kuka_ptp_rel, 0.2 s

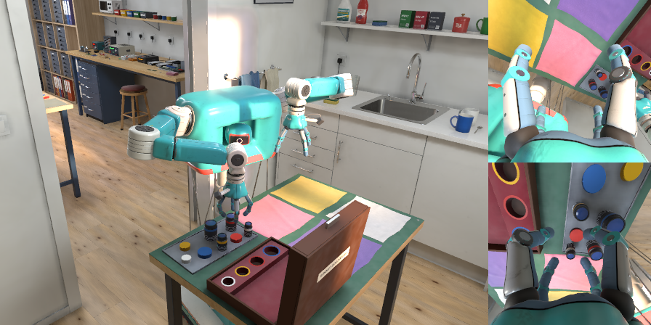R joints 81 66 -78 113 -86 81 91, 424 -254 144, -1 0 -100, -89 46 1, 60, tips 0 -38 123, 35 0 123, 0 35 123, -35 0 123. L joints 109 35 -71 94 -68 95 80, 390 26 318, 0 0 -100, 100 -9 0, 126, tips 0 73 123, 73 0 123, 0 -73 123, -73 0 123. Torso joints 438. Base. Camera 1366 -913 847, -74 54 -41, 58 81 2

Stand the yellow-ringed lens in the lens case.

R: PTP_REL {A1 -0.08, A2 -0.16, A3 -0.08, A4 -0.09, A5 -0.15, A6 -0.09, A7 0.05}
R: GRIP(53.7)
R: SET_thumb({thumb_x 0.0, thumb_y 4.5, thumb_z -0.9})
R: SET_index({index_x 2.7, index_y 0.0, index_z 0.8})
R: SET_middle({middle_x 0.0, middle_y 2.7, middle_z 0.8})
R: SET_ring({ring_x -2.7, ring_y 0.0, ring_z 0.8})
L: PTP_REL {A1 -0.01, A2 0.06, A3 0.01, A4 0.07, A5 0.00, A6 -0.01, A7 0.02}
